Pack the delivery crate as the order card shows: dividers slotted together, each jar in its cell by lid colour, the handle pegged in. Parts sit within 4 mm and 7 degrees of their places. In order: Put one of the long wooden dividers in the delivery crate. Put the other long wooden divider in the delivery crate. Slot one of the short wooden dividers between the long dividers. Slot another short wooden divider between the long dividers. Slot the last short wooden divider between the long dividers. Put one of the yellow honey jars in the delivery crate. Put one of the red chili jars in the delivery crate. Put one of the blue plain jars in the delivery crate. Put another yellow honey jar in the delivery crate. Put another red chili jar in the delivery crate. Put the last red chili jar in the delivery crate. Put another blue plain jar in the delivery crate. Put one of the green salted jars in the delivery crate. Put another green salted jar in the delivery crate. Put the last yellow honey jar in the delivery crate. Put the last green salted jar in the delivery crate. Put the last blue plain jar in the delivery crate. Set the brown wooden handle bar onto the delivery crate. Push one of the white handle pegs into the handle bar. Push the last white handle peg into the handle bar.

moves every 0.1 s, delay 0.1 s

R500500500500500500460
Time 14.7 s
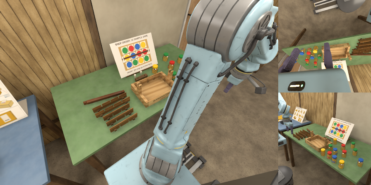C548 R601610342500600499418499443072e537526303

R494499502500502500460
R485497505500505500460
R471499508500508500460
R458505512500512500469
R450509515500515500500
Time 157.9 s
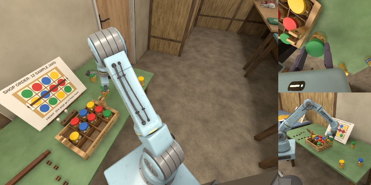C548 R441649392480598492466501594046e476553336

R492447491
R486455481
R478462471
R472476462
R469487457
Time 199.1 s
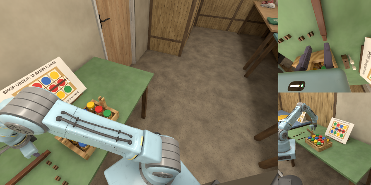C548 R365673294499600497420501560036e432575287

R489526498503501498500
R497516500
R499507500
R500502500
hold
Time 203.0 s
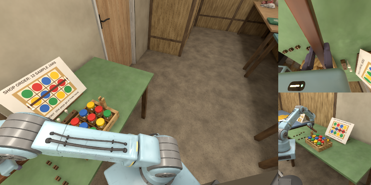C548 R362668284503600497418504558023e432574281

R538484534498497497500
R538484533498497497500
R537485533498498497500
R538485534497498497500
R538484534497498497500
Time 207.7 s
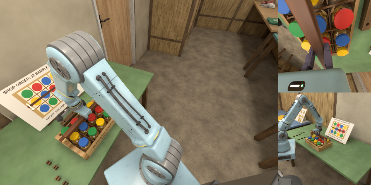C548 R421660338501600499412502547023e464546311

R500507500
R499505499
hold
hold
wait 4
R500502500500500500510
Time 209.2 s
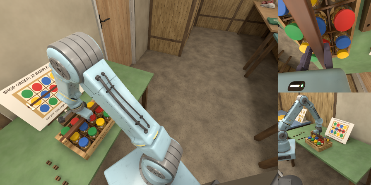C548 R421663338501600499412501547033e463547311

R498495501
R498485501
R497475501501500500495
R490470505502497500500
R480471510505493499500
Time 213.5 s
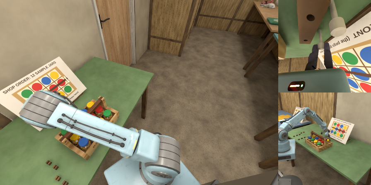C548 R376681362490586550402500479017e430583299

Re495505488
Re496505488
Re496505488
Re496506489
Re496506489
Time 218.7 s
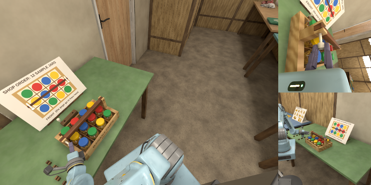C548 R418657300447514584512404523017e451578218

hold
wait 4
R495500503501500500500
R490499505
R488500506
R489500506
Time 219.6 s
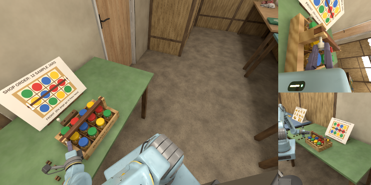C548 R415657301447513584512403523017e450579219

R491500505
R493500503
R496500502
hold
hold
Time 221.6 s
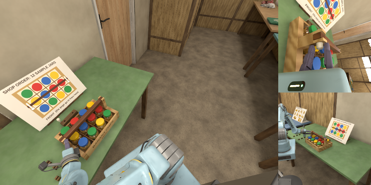C548 R412656303447513584512403523027e448578222

R512498494
R508488496e508485502
R502475499
R496462504
R492456508499499498500
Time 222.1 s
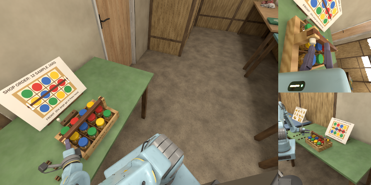C548 R415646301447513584512403523027e455567224

R486465513498497491500
R481479517497495484500
R477489520496494478500
R477496521495493474500
R475502522495492474500
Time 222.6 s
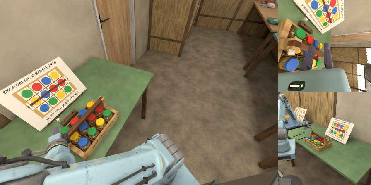C548 R405636311448536578478407529027e462546246

R475506522495493476500e495496523
R478507520496494479500e491503511
R484508515497495484500e490506505
R487508512497496487500e489507503
R488507512497496488500e489508504
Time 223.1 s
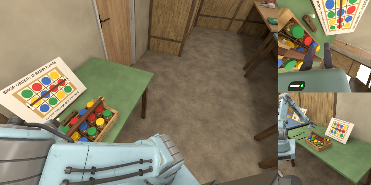C548 R395639320457557570447421531027e459546253

R487508512497496488500e489506511
R487509512498496488500e489504522
R487511513498496487500e489502532
R488512512498496487500e490502537
R488513513497496487500e490504540
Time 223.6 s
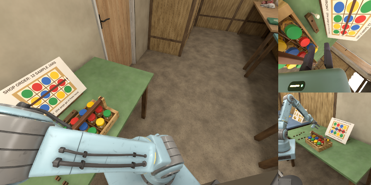C548 R388644326467569564429437530027e453549262

R485517515497496485500
R482523518496495482500
R479528521496494479500
R477532524495493476500
R476534524494492475500
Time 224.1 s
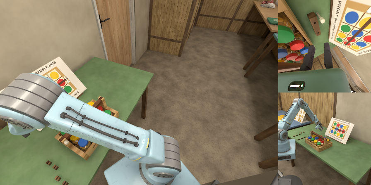C548 R377658337490582556408471525027e441562292

R478533523494493476500e477554547
R483528519496494480500e482554541
R489524514498496488500e488542529
R495521507e493526517
R498512501
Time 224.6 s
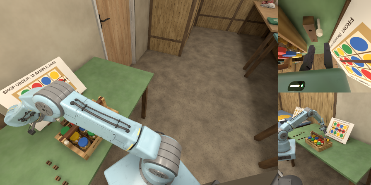C548 R369673346510586550402501518027e433586311

R500506500500500500500
R500501500
hold
hold
R500500500
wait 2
R501507500
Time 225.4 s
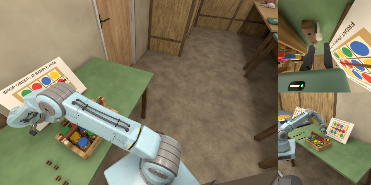C548 R369675346510586550402501518027e432587311

R501513500501500501500
R501515500
R501513500
R501508501
R501504500
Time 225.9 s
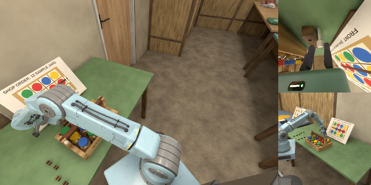C548 R370681346510586551402500518027e431590311

hold
R501500500
R500499500500500500473
hold
R500500500
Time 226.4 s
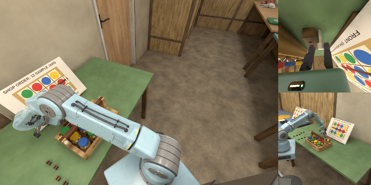C548 R370681346509585551402500518024e431590311

hold
hold
hold
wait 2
R500487500
R501473500
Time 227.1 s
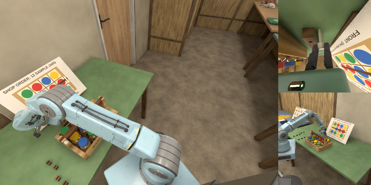C548 R370681346510586551402500518017e432589311

R505459501
R510455502499501500500
R515462503494506503500
R520477503489512507500
R522487504486517510500e529480532
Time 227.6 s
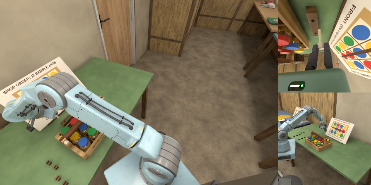C548 R374662347509587548402499521017e439575313

R525490503483520511500e535486544
R528493505482521511500e541489549
R530495505482521512500e545491548
R532495505482521512500e550495548
R532494506482521512500e553497545
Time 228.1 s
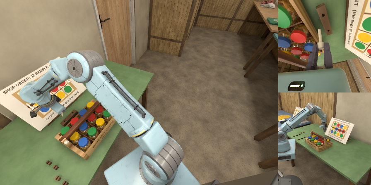C548 R390656349500599514420492560017e464566339

R531494506482521512500e554501542
R532495506482521512500e558506541
R532496506482521512500e560511538
R531496506482521512500e561514534
R531496507481521512500e563520532
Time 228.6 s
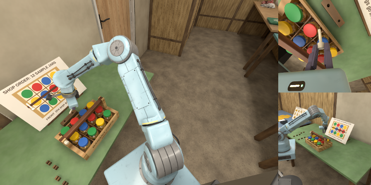C548 R405654351481597488447500585017e488567356

R531496508481521512500e563520526
R530497508482521512500e563522520
R530497507483521512500e564526517
R531498508483521512500e563527512
R531498508482520512500e562531508
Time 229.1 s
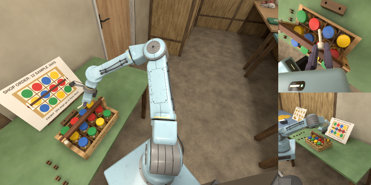C548 R423651355449581471485525596017e529581369

R531499509482521512500e562533503
R531499510483521512500
R530499509483520512500
R531500509483520512500
R532501510483521512500e554537486
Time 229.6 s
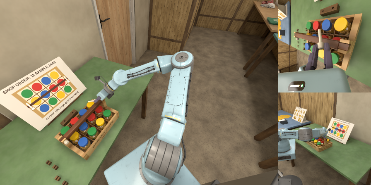C548 R439650360424559473510552585017e555594369

R531500510483521511500
R531500511483520512500
R531501511483520512500
R526503509485518510500
R518507506489513507500
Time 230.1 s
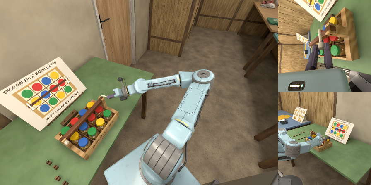C548 R456650365406533491523580555017e582613358

R511515504494508504500
R507519502
R502514500
R501506500
R500502501
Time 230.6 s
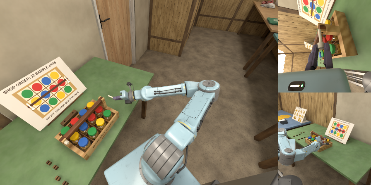C548 R462657367403526501524587544017e589623353

hold
hold
hold
hold
R494504492
R488509485
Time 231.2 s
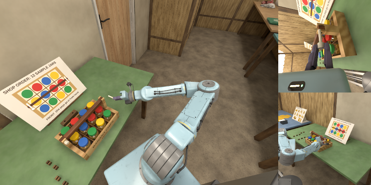C548 R461658366404526501524587544017e588622354

R486510484499500500500
R488509486
R491506492
R495502498
R496500501
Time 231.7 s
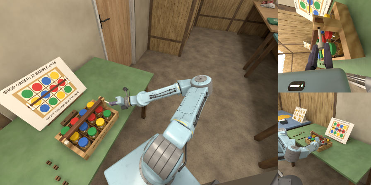C548 R455662361404526500524587543017e582619359

R495499502
R495500503
R494500504
R492500504
R493499504
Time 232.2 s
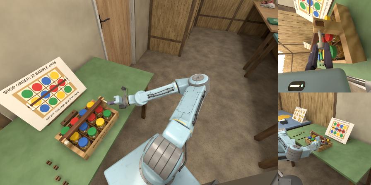C548 R453662362404526500524587543017e579619361

R496500502
hold
R500500500
hold
hold
R495500503
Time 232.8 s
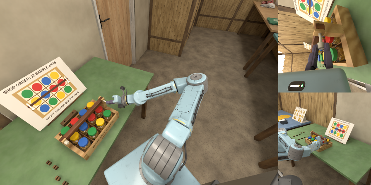C548 R451662363404526500524587543017e577619362

R490500505
R488500506
R490499506
R491500505
R493500504
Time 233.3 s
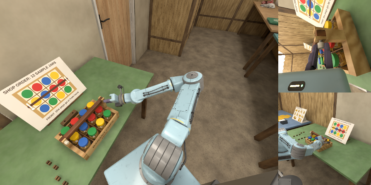C548 R446662366404526500524587543017e571618366

R496500502
hold
hold
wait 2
R498500501500500500510
hold
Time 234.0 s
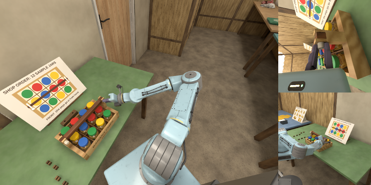C548 R445662366404527500524587543017e570619366

hold
hold
hold
hold
R500502500
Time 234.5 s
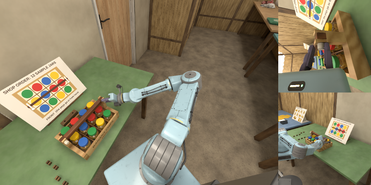C548 R445662366404527500524587543027e570618366

R501503500
R504502499
R508500497
R511500494
R512498493
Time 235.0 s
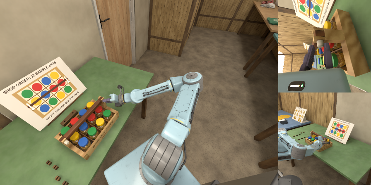C548 R448662365404527500524587543027e573619365

R511488496
R510477501500500500540
R513472515500500500540
R517472529500500500540
R519477539500500500538
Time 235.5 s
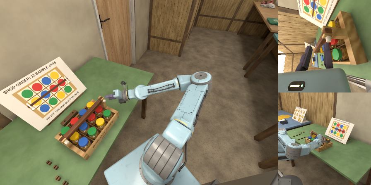C548 R454653368404527500524587543040e580615360

R518483541
R514488535
R510492525
R505496513
hold
